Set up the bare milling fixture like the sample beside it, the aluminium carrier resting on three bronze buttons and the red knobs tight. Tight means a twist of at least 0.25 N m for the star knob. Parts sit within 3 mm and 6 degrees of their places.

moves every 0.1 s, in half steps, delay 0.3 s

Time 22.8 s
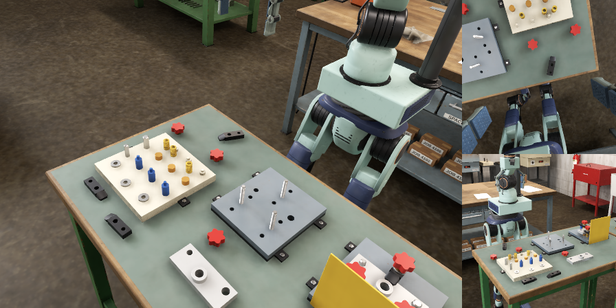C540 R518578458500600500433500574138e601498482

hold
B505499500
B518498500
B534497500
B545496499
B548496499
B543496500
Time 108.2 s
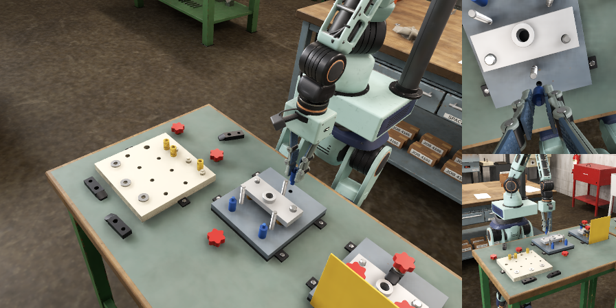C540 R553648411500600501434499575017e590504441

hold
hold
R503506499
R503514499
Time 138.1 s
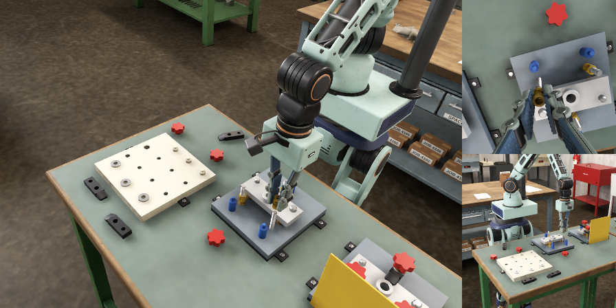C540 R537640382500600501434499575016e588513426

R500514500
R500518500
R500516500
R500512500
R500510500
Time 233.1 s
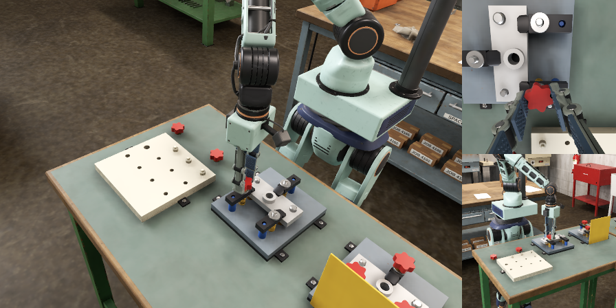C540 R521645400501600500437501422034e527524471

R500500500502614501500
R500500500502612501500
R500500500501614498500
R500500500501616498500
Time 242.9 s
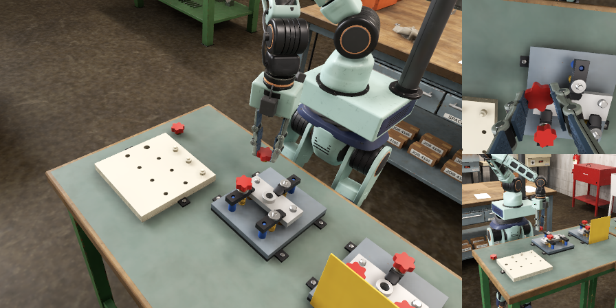C540 R535637417500600501593501462034e528524493

R538506465501460498500
R526520475499482497500
R513522488
R504516497
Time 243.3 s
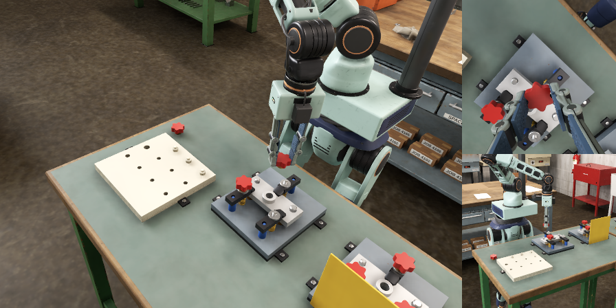C540 R545636408500600501597500522034e520531484

R500508500
R500502500500500500500
hold
R500500500
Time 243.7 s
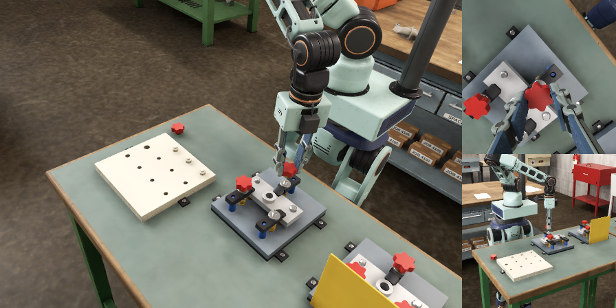C540 R547639406500600501597499524034e519533481

R500502500
R501506498
R504512497
R502516496
R501514498
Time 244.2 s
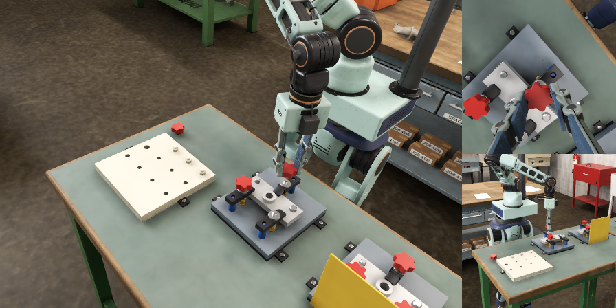C540 R547640406500600501597500525034e519533481

R500512500
R500510500
hold
hold
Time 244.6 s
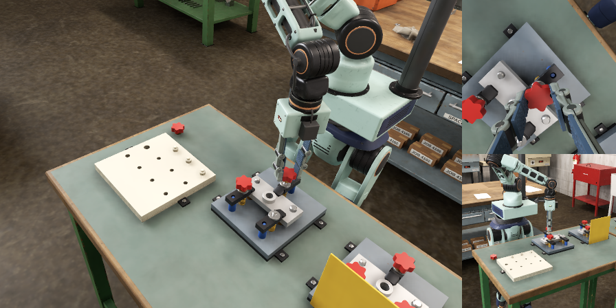C540 R547643406500600501597499524034e518534479

R500502500499546502500
R500502500499592502500
R500504500500608500500e531462487
R500504500499610502500
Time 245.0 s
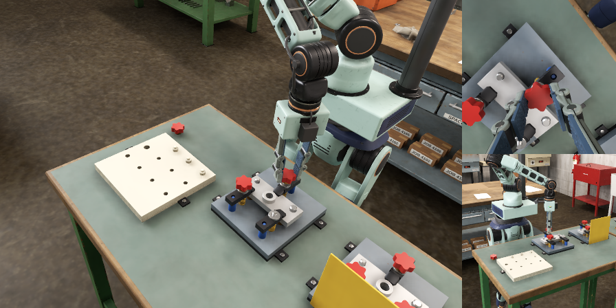C540 R547644406500600500599499511034e519533478

R500504500499614502500
R500504500499612502500
R500504500499612502500
R500504500500612500500e545464478
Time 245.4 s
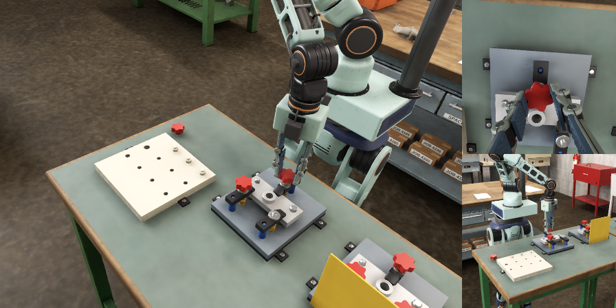C540 R547644406501600500582500443034e525526476

R500504500500610500500
R500504500499610502500
R500504500502612501500
R500504500500610500500e541476476
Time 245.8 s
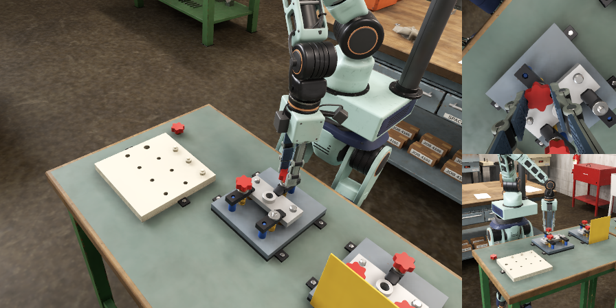C540 R547644406501600500511500401034e534517472

R500504500500610500500
R500504500500614500500
R500504500500612500500
R498504499500612500500
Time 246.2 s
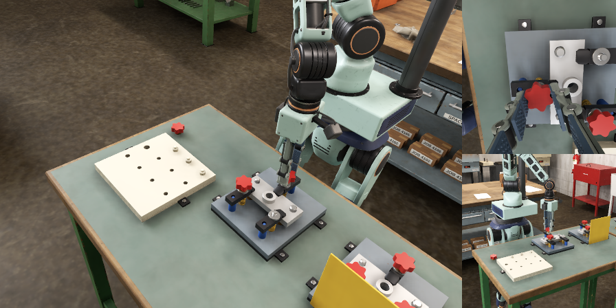C540 R547644406501600500434500425034e545510467

R498504499500610500500
R498504499500612500500e526492484
R498504499500612500500
R498504499500610500500
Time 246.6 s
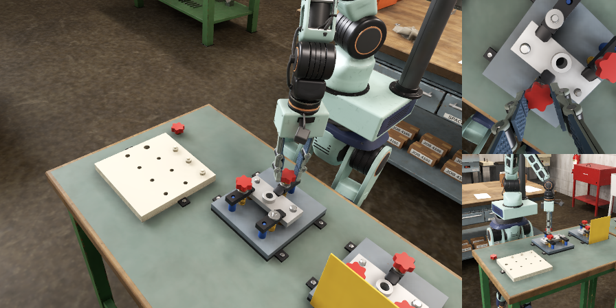C540 R547644406500600500401500511034e556505460

R498504499500612500500
R497504501500610500500
R497504501500610500500
R497504501500614500500
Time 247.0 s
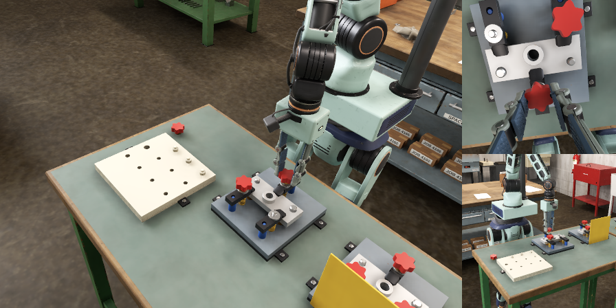C540 R547644406500600500434500575034e560504458

R497504501498612499500
R497504501498612499500
R497504501500612500500e511498492
R497504501500612500500
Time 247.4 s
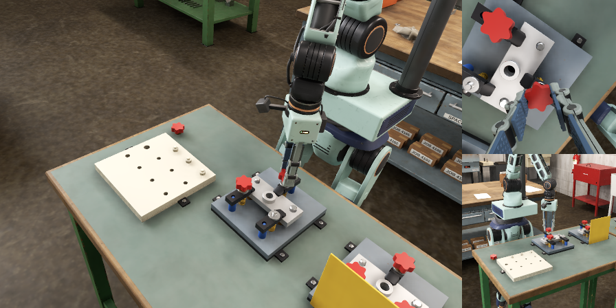C540 R547644406500600501511499599034e565503455

R497504501498612499500
R497504501500614500500
R497504501500612500500
R497504501499604502500
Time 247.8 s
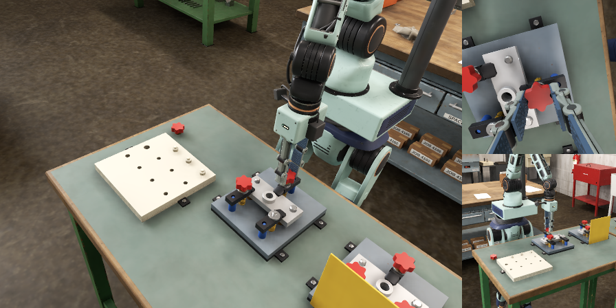C540 R547644406500600501581499558034e569503453

R497504501500564500500
R497504501500524500500
hold
hold
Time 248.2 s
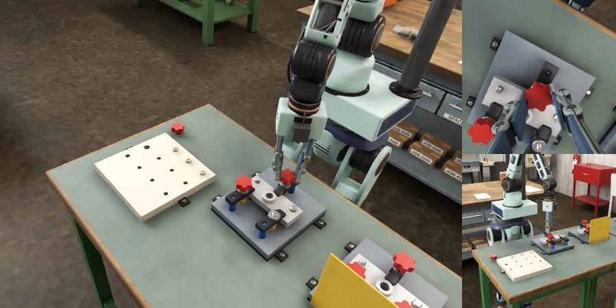C540 R547644406500600501599500484034e573503450

R497504501500498500519
hold
hold
hold
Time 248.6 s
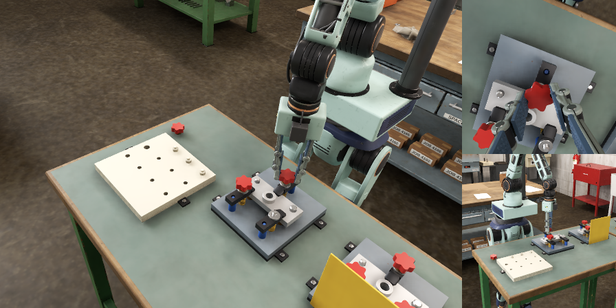C540 R547644406501600501598500479037e573503450

R502500501499492502500
R500500500500450500500
R500500500500406500500
R500500500500384500500
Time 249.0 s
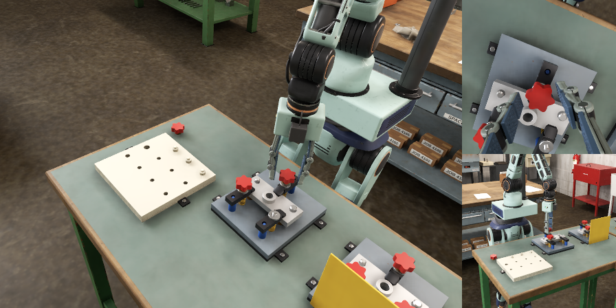C540 R547645406500600500598500480053e573503450

R502500501500382500500e477500515
R500500500500382500500
R500500500500382500500
R500500500500384500500
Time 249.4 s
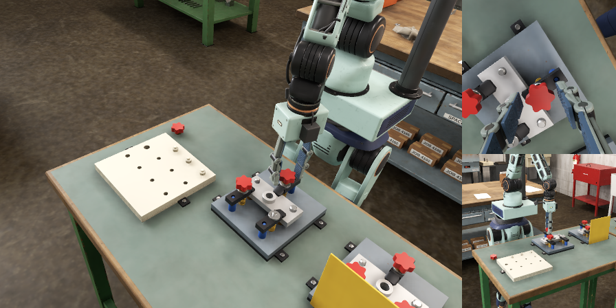C540 R547645406500600500587500548053e571503451

R500500500500382500500
R500500500500382500500
R500500500500382500500
R500500500500384500500e471506517
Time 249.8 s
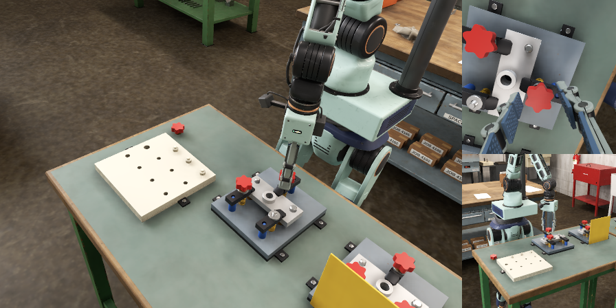C540 R547645406500600500506500600053e565503455

R500500500500382500500
R500500500500384500500
R500500500502382501500
R500500500502382501500e464512518
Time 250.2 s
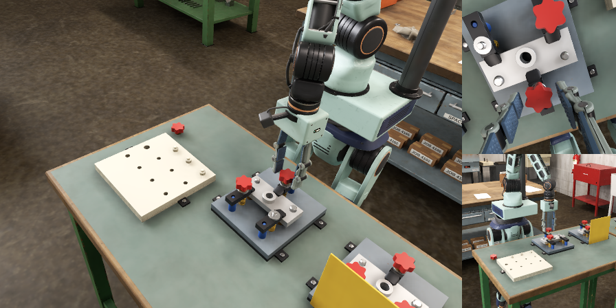C540 R547645406500600500426500567053e560504458

R500500500500384500500
R500500500500382500500
R501500498500382500500
R500500500501384498500
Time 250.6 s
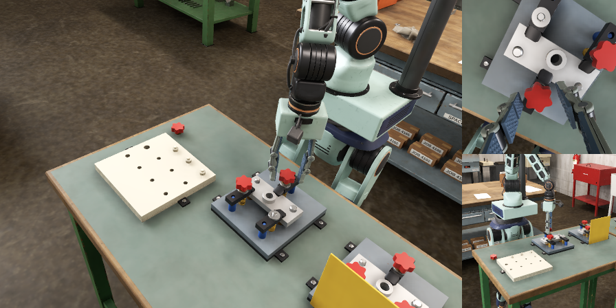C540 R547644406500600500400500494053e555506461

R500502500501382498500e449526526
R500502500500382500500
R500500500500382500500
R502500501500384500500e447536525
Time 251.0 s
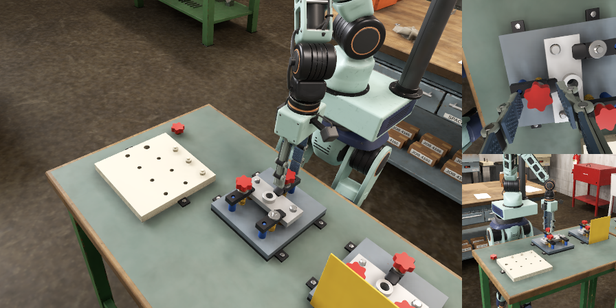C540 R547644406501600500451501413053e543511467

R500500500500384500500
R500500500500382500500
R501500498500382500500
R500502500500384500500
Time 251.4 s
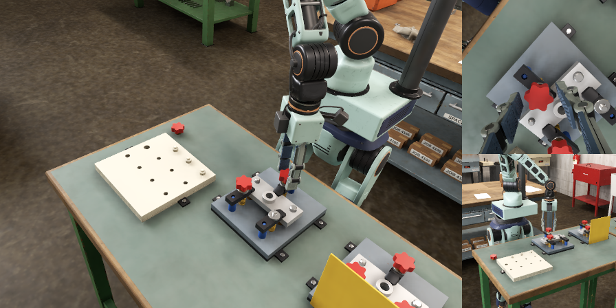C540 R547644406501600500527500404053e535517471

R500502500500390500500e457548519
R500500500500430500500
R500500500500476500500
R500500500500496500500
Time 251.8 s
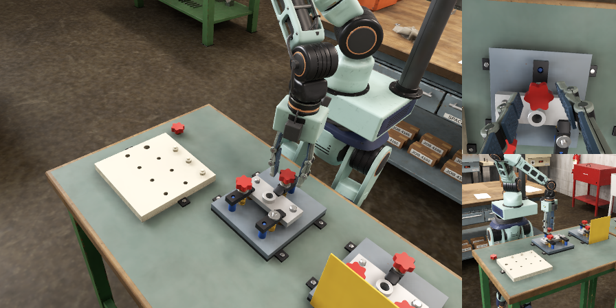C540 R547644406500600500595500469053e522528476

hold
R500500500
R502500501500502500460
R500500500500500500460
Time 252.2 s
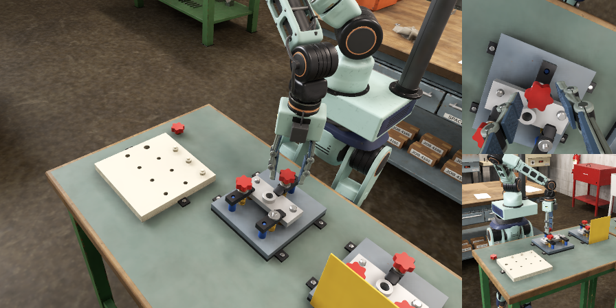C540 R547644406500600500598500480053e521530477

R500500500500500500460
R500500500500500500460
hold
hold
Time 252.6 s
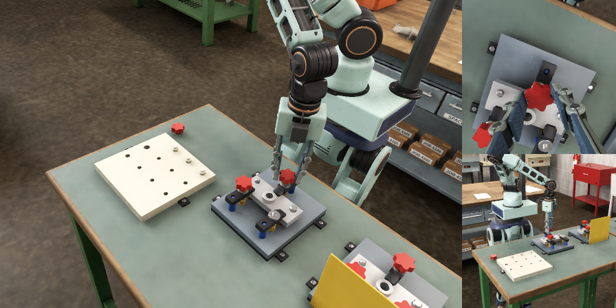C540 R547644406500600500598500480035e521530477

R500500500500508500500
R500500500500548500500
R500500500500588500500
R500500500500606500500
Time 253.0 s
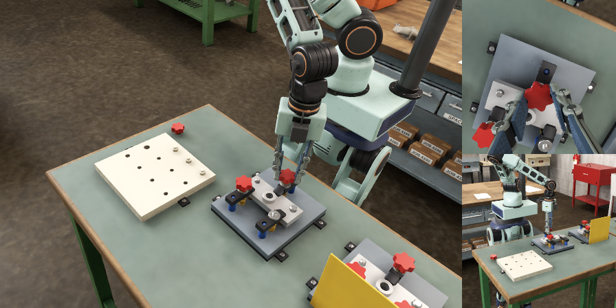C540 R547644406500600500598500479034e521530477

R502500501500610500500
R502500501500610500500e541462480
R502500501500612500500
R502500501500610500500
